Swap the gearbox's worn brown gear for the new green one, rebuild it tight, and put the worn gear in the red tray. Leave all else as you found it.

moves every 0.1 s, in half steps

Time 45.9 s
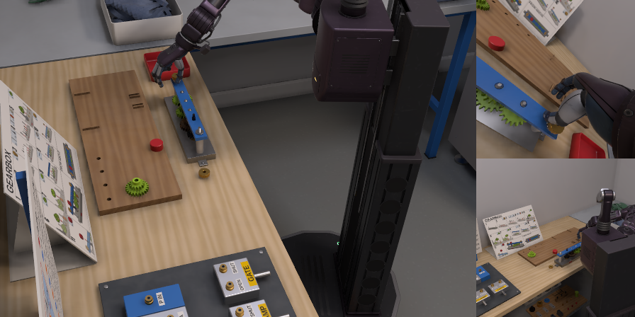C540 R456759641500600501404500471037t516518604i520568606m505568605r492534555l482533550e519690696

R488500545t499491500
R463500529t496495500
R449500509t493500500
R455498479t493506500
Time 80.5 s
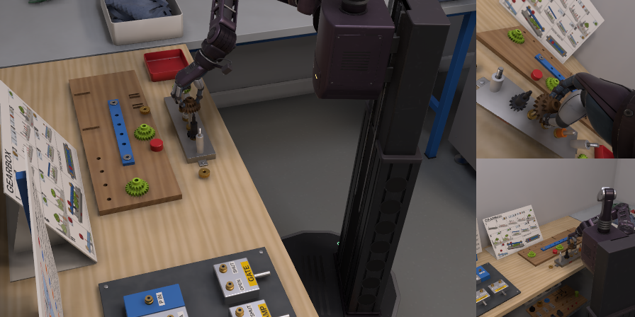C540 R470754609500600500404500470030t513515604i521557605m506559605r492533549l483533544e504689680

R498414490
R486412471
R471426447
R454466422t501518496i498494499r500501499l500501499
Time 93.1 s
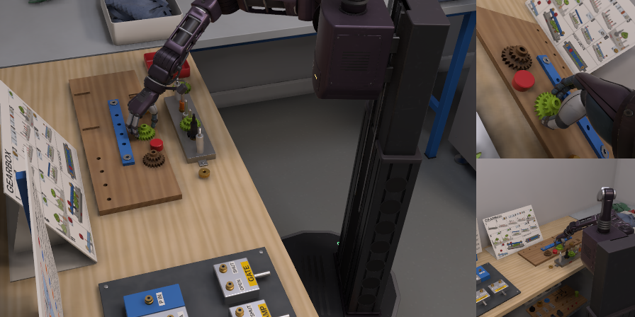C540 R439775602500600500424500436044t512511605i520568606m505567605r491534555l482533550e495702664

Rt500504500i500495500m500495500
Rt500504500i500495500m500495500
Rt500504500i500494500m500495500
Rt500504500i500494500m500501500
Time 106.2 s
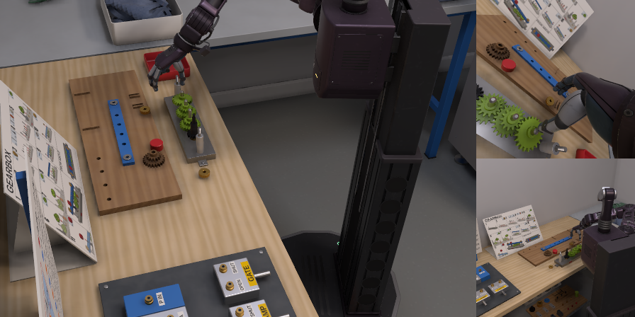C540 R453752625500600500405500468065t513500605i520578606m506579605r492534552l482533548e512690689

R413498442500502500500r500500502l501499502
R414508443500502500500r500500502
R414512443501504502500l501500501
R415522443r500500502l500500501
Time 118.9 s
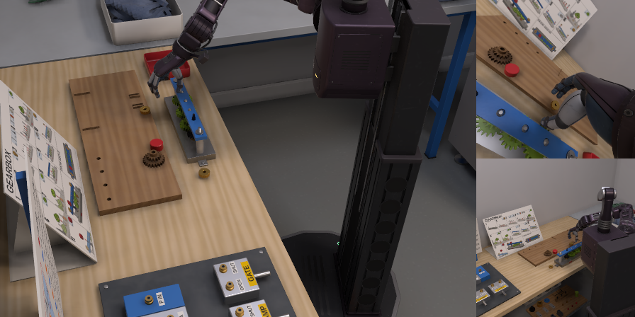C540 R452755621501600500404501471047t513509605i520569606m505569605r491533554l482534548e507691685

R411520535l500500501e484502481
R424544531r500500501
R440562524
R465570514
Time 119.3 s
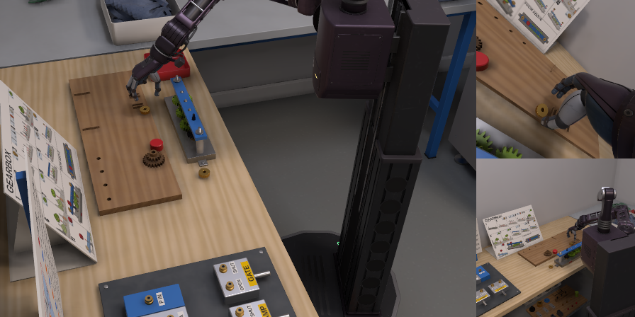C540 R437765627501600500404501471047t513509605i520569606m505570605r491534556l481534549e504694680

R483564506
R496540502
hold
hold
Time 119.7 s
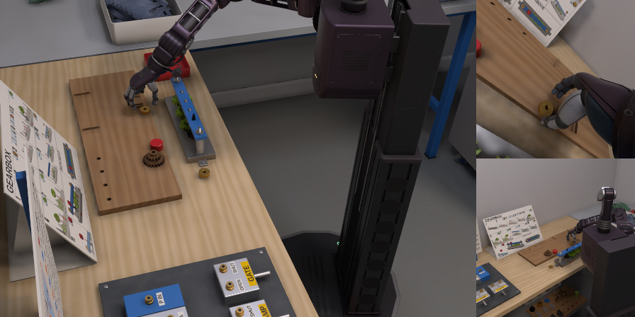C540 R436771628500600500404500471047t513509605i520569606m505569605r491534556l481534549e502699678

hold
hold
R503516496t500505500i500496500m500495500l501499501
R505532497
R505530497i500495500m500495500
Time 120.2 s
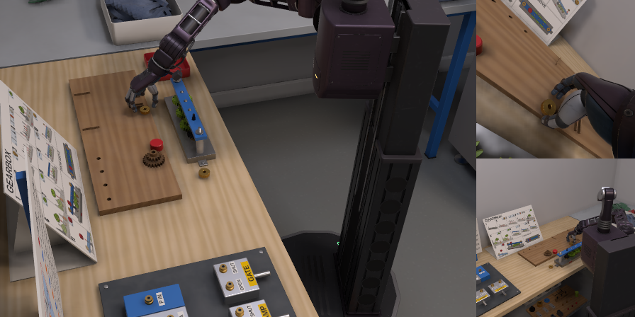C540 R436775628500600500404500471041t513512605i520567606m505566605r491533556l482533550e502701677

R504518498t500504500i500494500m500495500
Rt500504500i500494500m500495500
Rt500504500i500493500m500495500
Rt500505500i500493500m500495500
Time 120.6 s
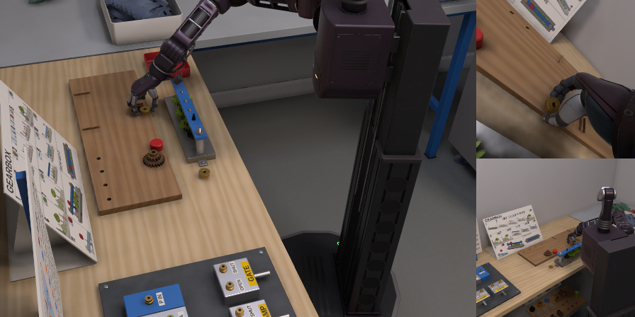C540 R437777628500600500404500471031t513517605i520561606m505560605r491533556l482533550e502703677

Rt500505500i500493500m500495500
Rt500505500i500492500m500495500
Rt500500499i500492499m500499499
Rt500506499i499495499m500497499
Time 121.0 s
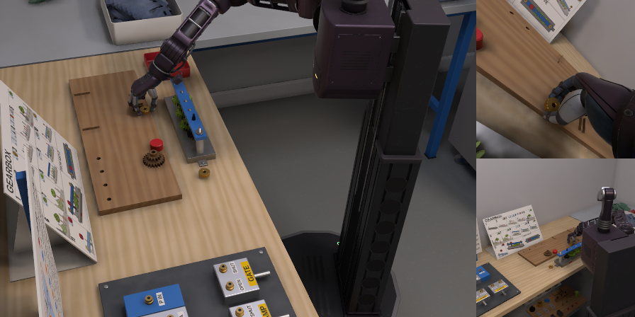C540 R437777628500600500404500471025t513518605i521555607m505557606r491533556l482533550e502702677

Rt501514497i499494498m500495498r500500498l500500498
R502498499t502521494i498492497m500492497
R502496499t502520494i498491497r500500497l501500498
R502492499t502520494i498489496m500490496l501500498
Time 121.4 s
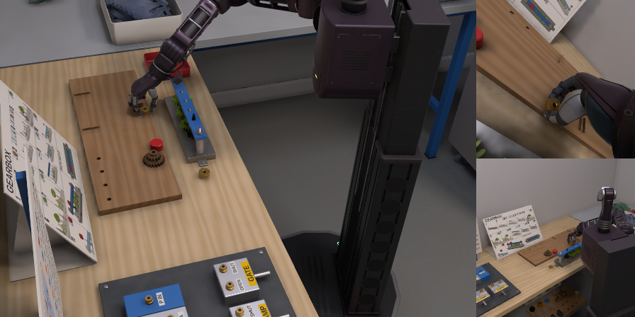C540 R437777628500600500404500471022t513521604i520555606m505556605r492533554l482533548e502702677

R501486497r500500498
R504472498r500500498l500500498
R507454501m499490497r500500498l500500498
R516428510
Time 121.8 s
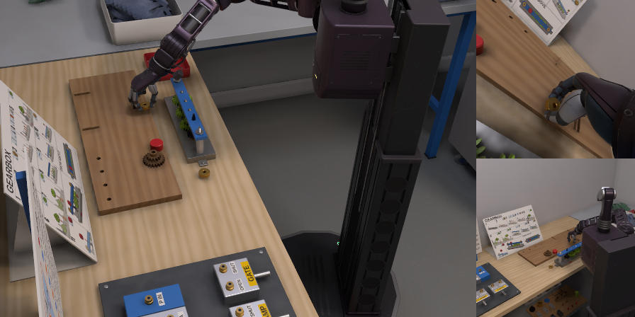C540 R437772628500600500404500471021t513521604i520554606m506556605r492533551l482533546e503699679

R529412519i498490497r500500498l500501498
R548412532
R563424544
R575444555r500501498l500501499e571470566
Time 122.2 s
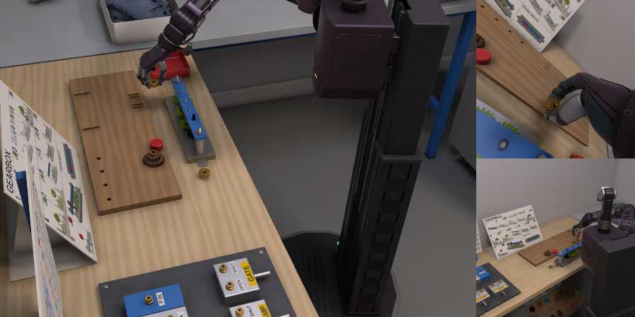C540 R445755635500600500404500471021t513521604i520554606m505556606r492533550l482534544e511690689

R581466559e579478564
R570496549e569498552
R551516533
R527516516
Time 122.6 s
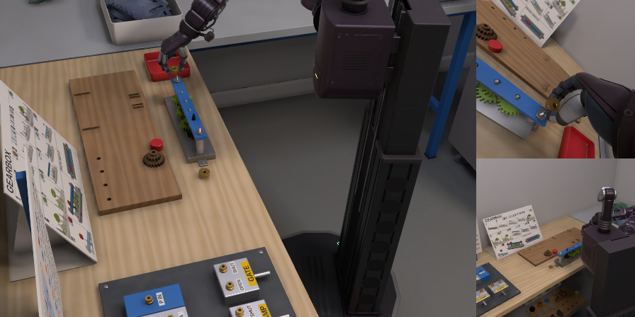C540 R459753645499600500404499471021t513521604i520554606m505556606r492534548l482535543e525689700

R511508504
hold
hold
hold
R498502496
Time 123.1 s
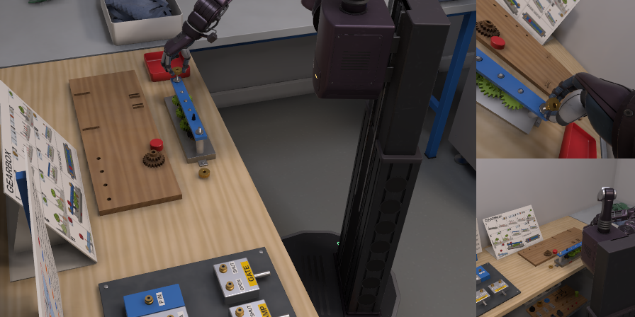C540 R460754646500600500404500471021t513521604i520554606m505556606r492534548l482535543e526690700

R497506495
R498508496
R501510497
R502510499
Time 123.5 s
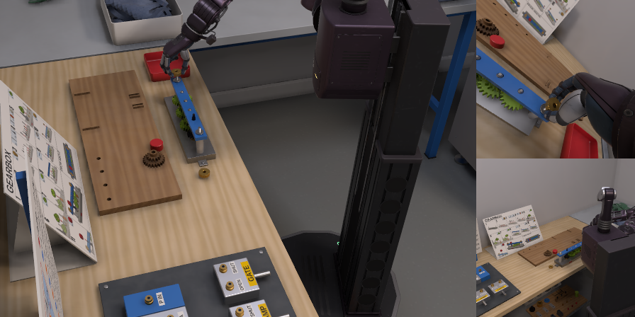C540 R459756646500600500404500471021t513521604i520554606m505556606r492534548l482535543e525690700

R501512497
R501510497
R501508497
hold
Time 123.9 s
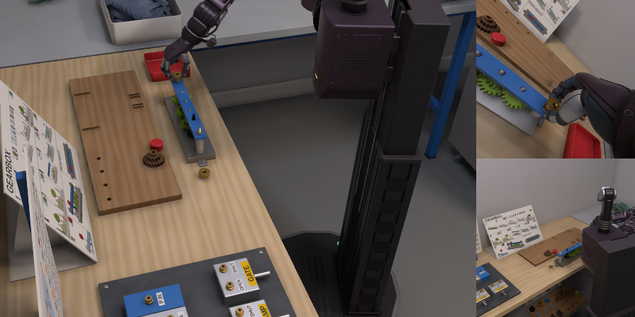C540 R460758645500600500404500471021t513521605i520554606m505556605r492534548l482535543e525691700

hold
R500502500t500515496i499492498m500493497r500501499
Rt500505499i500497499m500498499r500501500
R502504499t500499500i500501500m500501500r500499500
R500504500t500497500i500503500m500503500r500499500
R490502487t500495500i499505500m500505500
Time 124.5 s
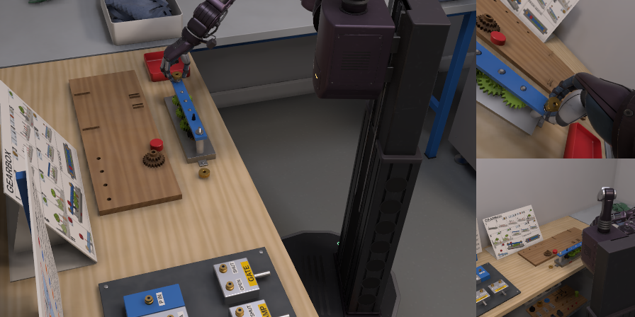C540 R459759646500600500404500471027t513518605i520557606m505558605r492534548l482535543e525692700

R476500474t500489500i500514500m500512500r500500503l500500501
R466498465t500490499i500511499m500510500r500499503l500498505
R459498469t500495499m500506500r500500506
R456498490t500503500i500501500l500499502
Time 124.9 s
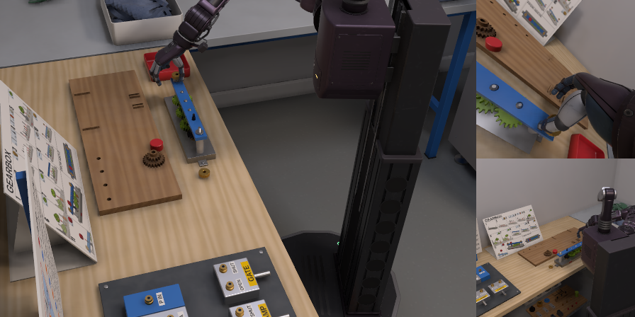C540 R453758640500600500404500471053t516502604i520568605m505568605r492533552l482533548e518692695

R457498516t497506500l500500501
R481500544t494507500l501500501
R510502559t489506500r500500501
R541504545t487500500r500500501l500500501
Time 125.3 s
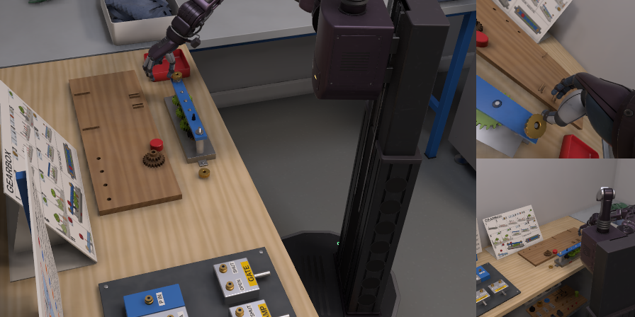C540 R449758647500600500404500471036t514518604i520568606m505568605r492534555l482533549e519691695

R557504513t489491500l500500501
R541498474501500502500t497493500l500500501e510498506
R515498451t502498500
R485500450t504500501l500500501
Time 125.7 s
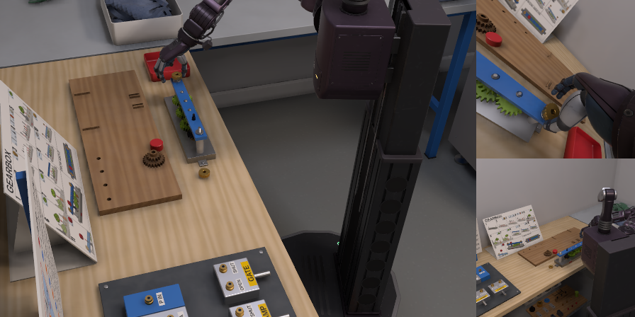C540 R456758643500600501404500471050t507505604i520567606m505568605r492534555l482533550e521691698

R467500463t507505501
R456500490t506510501
R456500519t502514500
R479500545t497512500
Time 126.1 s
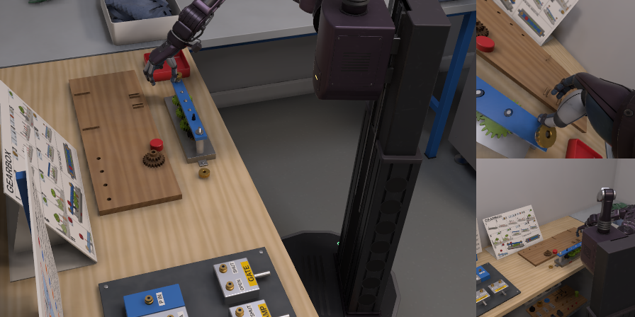C540 R448758642500600500404500471041t519513605i520567606m505568605r492534555l482533550e516691693

R509500557t493507500
R539502541t493500500
R553502508t494493500
R541500474t498492500
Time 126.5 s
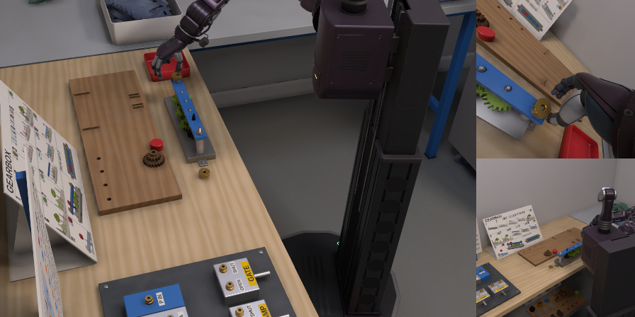C540 R455759648500600500404500471038t509517604i520567606m505568605r492534555l482533550e523691698

R517500452t501491500
R489500448t504494500
R467498458t508500501e462492471
R452498487t508507501
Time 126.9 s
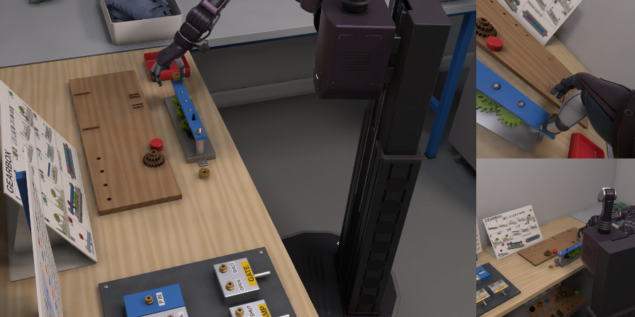C540 R453759640500600500404500471053t514502604i520567606m505568605r492534555l482533550e518692695

R453498518t502510500
R477500546t498511500
R510500559t493508500
R538502544t491501500
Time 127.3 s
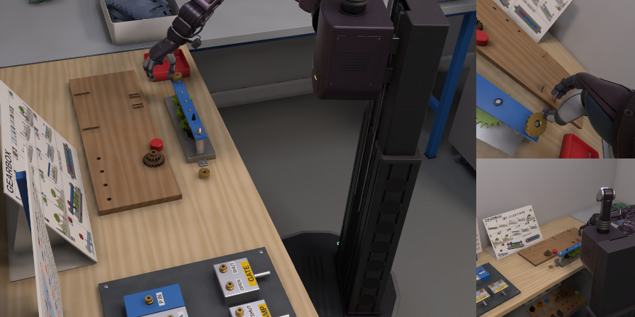C540 R450758647500600500404500471032t516523603i520567606m505568605r492534555l482533550e519691695

R553504510t491492501
R541502474t496488501
R517498452t499491501
R487500449t502495500
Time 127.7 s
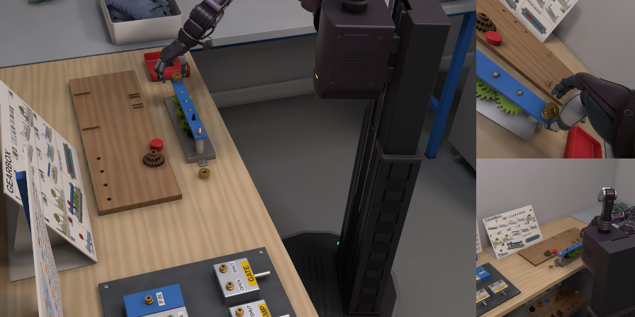C540 R457759643500600500404500471049t505506604i520567606m505568605r492534555l482533550e522692698

R466500461t506500500
R453498489t508507501
R453498518t504512500
R477500544t498513500e514490511
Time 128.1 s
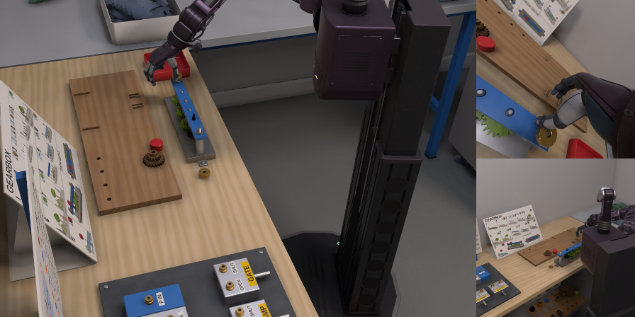C540 R449759641500600500404500471045t521510604i520567606m505568605r492534555l482533550e516692693

R508502558t492510500
R537502545t490502500
R553504515t490493501
R542502476t496488501
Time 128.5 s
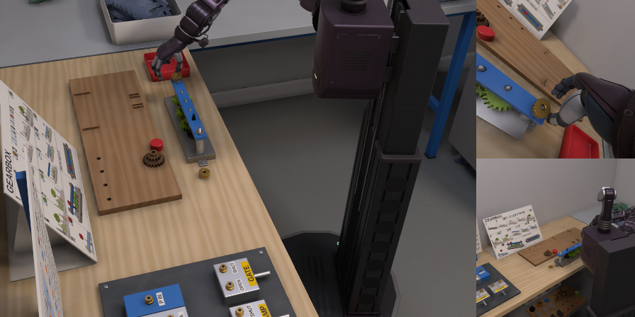C540 R455759648500600500404500471038t509517604i520567606m505568605r492534555l482533550e522691698

R517498452t499491500
R487500449t502494500
R466500461t506499501
R452498487t507506501
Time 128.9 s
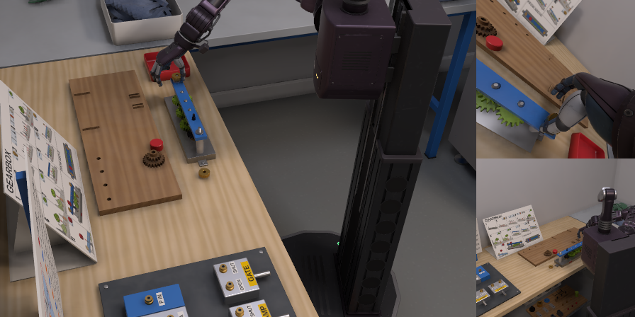C540 R453759640500600500404500471055t513500604i520567606m505568605r492534555l482533550e518692695

R452498516t503511500
R477500544t498514500
R508502560t492511500
R537502547t490503500
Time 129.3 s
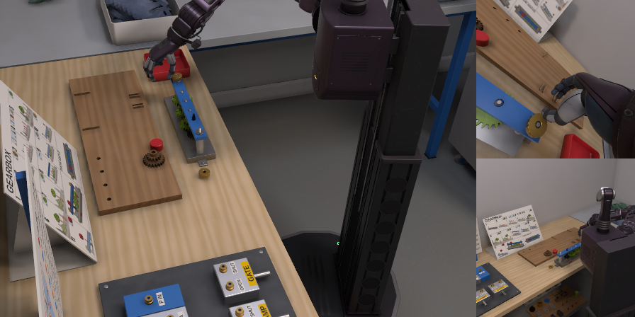C540 R450759647500600500404500472032t516523603i520567606m505568605r492534555l482533550e519691695

R553504515t490493501e533500524
R542502476500496500500t495489501e510498506
R516498455500494500500t499491500
R491500453500494500500t502494500
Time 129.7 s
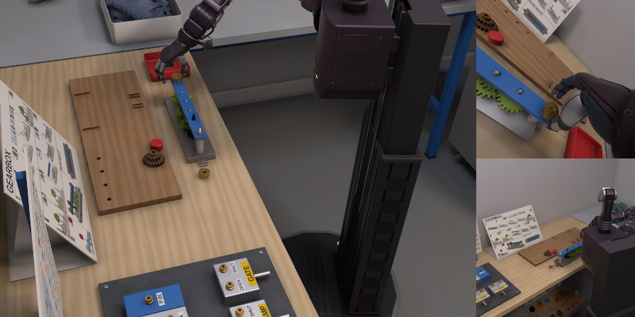C540 R457759644500600500405500469048t504507603i520567606m505568605r492534555l482533550e522691698

R476498463500494500500t506499501
R467498476500494500500t508505501
R459498493t506511501
R464500517500496500500t501514500
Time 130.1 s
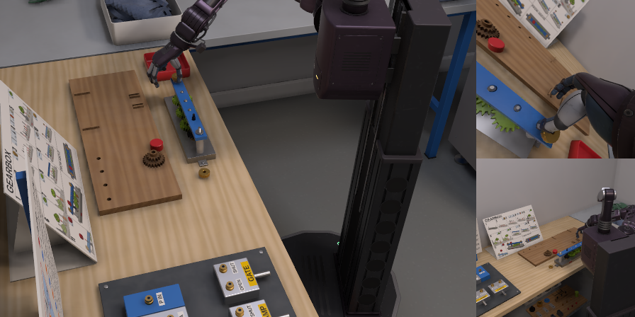C540 R451759639500600500406500466051t519504605i520567606m505568605r492534555l482533550e516691694

R478500537501494502500t496514500
R502500547501494502500t492509499
R523502544500494500500t490502500
R536504525500492500500t490494500
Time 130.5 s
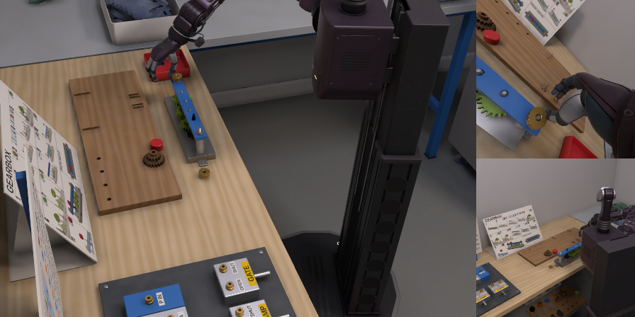C540 R451759647500600500408500462031t511523603i520567606m505568605r492534555l482533550e520690696

R541502498500492500500t495489501
R530498475500494500500t498490501
R517498461500494500500t502491501
R497498457500494500500t505495501
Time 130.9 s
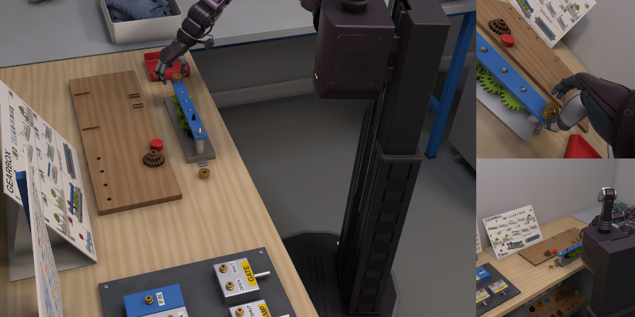C540 R457759643500600500409500457049t506506604i520567606m505568605r492534555l482533550e522691698

R482498462500494500500t506500501
R468498473t506506501e468488475
R462498489500494500500t504511501e471490476
R464498513501494502500t500513500e489492490
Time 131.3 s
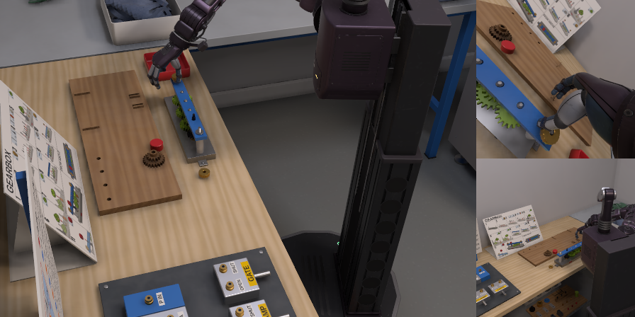C540 R452759638500600500411500454048t519506605i520567606m505568605r492534555l482533550e516690693

R476498533501494502500t496511499
R496484544501494502500t492507499
R520472542500494500500t491500499
R549472524500494500500t493495500
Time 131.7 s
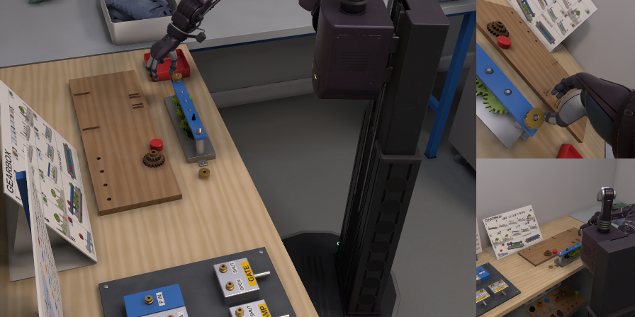C540 R452756646500600500413500451036t512519603i520567606m505568605r492534555l482533550e520688696

R566480504500494500500t496493501
R548490495t500494501
Rt502496501
hold
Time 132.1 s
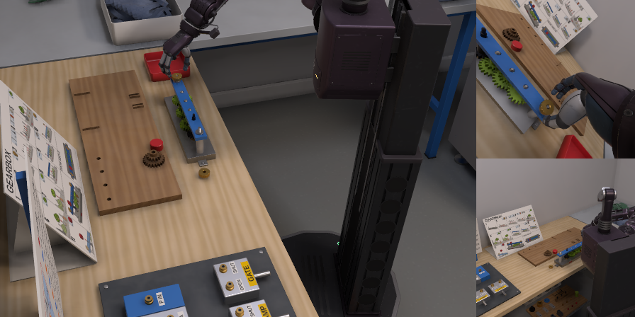C540 R460754646500600500414500449043t511512604i520567606m505568605r492534555l482533550e526688701

hold
hold
R503514496t501505500i500495500m500495500
R503528496
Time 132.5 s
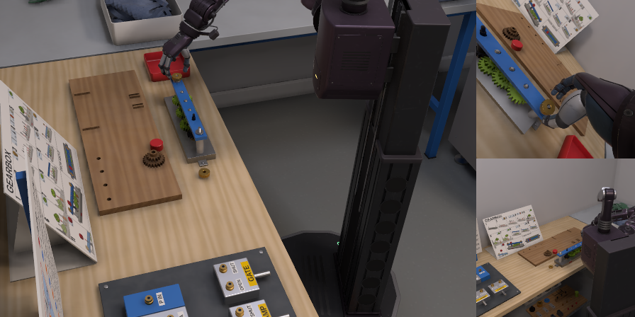C540 R460756646500600500414500449039t512513605i520565606m505566605r492534555l482533550e526688700

R501528497t501505500i500494500m500495500
R501516497t500505500i500494500m500495500
R501506497t500504500i500493500m500495500
Rt500504500i500493500m500495500
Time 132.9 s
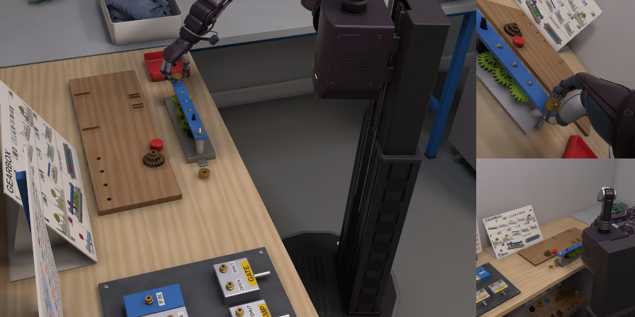C540 R460759646500600500414500449027t513518605i520558606m505559605r492534555l482533550e525690700

Rt500505500i500493500m500495500
Rt500500499i500498500m500495500
Rt500499500i500499499m500495500
Rt501512497i499491497m500496498l500500499
Rt502524493i498486496m500491496r500500498l501500498
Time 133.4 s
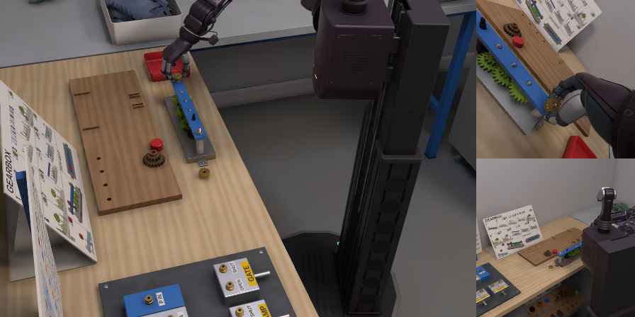C540 R460759646500600500414500449023t512519604i521555606m505555605r492534555l482533550e525690700

R504500498500502500500t502525492
R504500498500514500500t503523493r500500497l501500498
R504500498500528500500m500491496l501500498
R502500499500538500500t504521494r500500498
